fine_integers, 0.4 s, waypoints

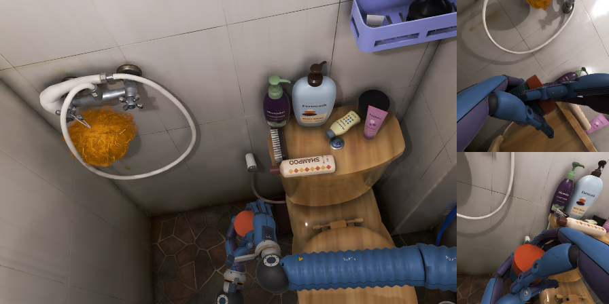R 724 252 701, 33 39 -86, 91 -37 18, 85, tips 15 -7 144, 23 93 142, 6 95 142, -11 91 138. L 729 215 675, 50 -83 24, -86 -52 1, 71, tips 15 1 145, 22 -89 142, 6 -82 142, -11 -84 138. Camera 397 180 1859, 45 7 -89, -12 -98 -14
72403,25194,70081,-23726,-16817,-7788,8542,1452,-655,14410,2258,9280,14249,565,9494,14241,-1091,9079,13773,72873,21466,67536,13727,-7652,17374,7101,1461,65,14476,2250,-8868,14239,567,-8204,14230,-1115,-8421,13750

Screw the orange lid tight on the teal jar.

72903,25334,70025,-27873,-11727,-8286,6973,1597,2657,14798,2126,7123,14047,611,8161,14009,-1042,8562,13728,72822,21467,67605,13663,-7664,17458,5525,1540,-2462,14734,2156,-6767,14040,607,-7050,13898,-1068,-7749,13671
